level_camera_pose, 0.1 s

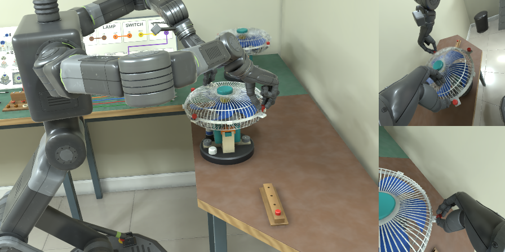R 168 486 1012, 9 100 4, 92 -10 38, 6, tips 15 37 124, 24 57 126, 7 58 124, -10 42 56, -22 42 51. L -1 465 1186, 0 100 0, -73 0 68, 41, tips 15 -19 125, 24 -74 126, 6 -75 125, -10 -40 66, -21 -39 60. Camera 688, -3 47 88, 100 7 0
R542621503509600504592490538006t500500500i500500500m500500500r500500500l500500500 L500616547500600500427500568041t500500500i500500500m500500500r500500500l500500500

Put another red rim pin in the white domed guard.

R542622503509600504592490539000t502508498i499493498m500498499 L500616546500600500427500568041i500499500
